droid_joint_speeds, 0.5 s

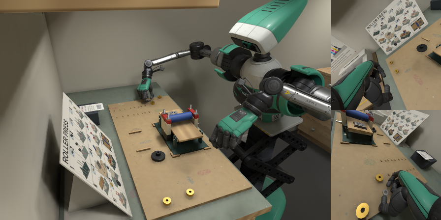R joints 111 86 -110 88 130 -62 -52, 477 -416 811, -17 17 -97, 71 70 0, 16, tips 17 25 107, 17 69 108, 6 44 74, -10 40 66, -21 39 59. L joints 146 91 -111 131 79 -78 41, 457 311 984, 1 0 -100, -100 0 -1, 12, tips 17 -28 107, 17 -66 108, 7 -43 74, -10 -40 66, -21 -39 59. Torso joints 162. Base. Camera 831 767 1415, -32 -82 -47, -93 36 1

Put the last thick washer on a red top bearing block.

[0.00, 0.00, 0.00, 0.00, 0.00, 0.00, 0.00, 0.94, 0.000, 0.007, 0.000, 0.002, -0.016, 0.000, 0.000, 0.000, 0.000, 0.000, 0.000, 0.000, 0.000, 0.000, 0.000, 0.00, 0.00, 0.00, 0.00, 0.00, 0.00, 0.00, 0.87, 0.000, 0.000, 0.000, 0.000, 0.000, 0.000, 0.000, 0.000, 0.000, 0.000, 0.000, 0.000, 0.000, 0.000, 0.000, 0.000, 0.000, 0.000, 0.000]
